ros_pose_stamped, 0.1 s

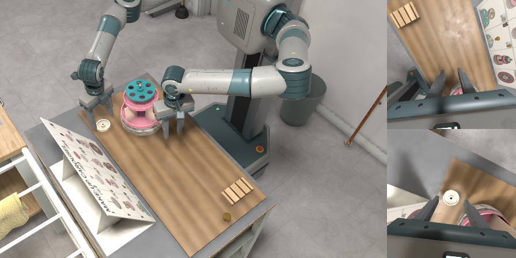R 776 -29 58, -1 0 -100, -96 -26 1, 79. L 637 255 164, 0 -1 -100, 97 -26 1, 40. Base. Camera 1101 864 1175, -42 -45 -79, -78 62 6
right_pose: {position: {x: 0.7757, y: -0.0289, z: 0.0579}, orientation: {x: 0.795, y: -0.606, z: -0.001, w: 0.002}}
right_gripper: {position: 0.0794}
left_pose: {position: {x: 0.6375, y: 0.2546, z: 0.1640}, orientation: {x: 0.794, y: 0.608, z: -0.001, w: 0.005}}
left_gripper: {position: 0.0397}
base: {forward: 0.0000, left: 0.0000, turn_left: 0.000}

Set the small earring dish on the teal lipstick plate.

right_pose: {position: {x: 0.7761, y: -0.0291, z: 0.0575}, orientation: {x: 0.795, y: -0.606, z: 0.000, w: 0.000}}
left_pose: {position: {x: 0.6372, y: 0.3215, z: 0.1443}, orientation: {x: 0.791, y: 0.612, z: -0.001, w: 0.001}}
left_gripper: {position: 0.0474}
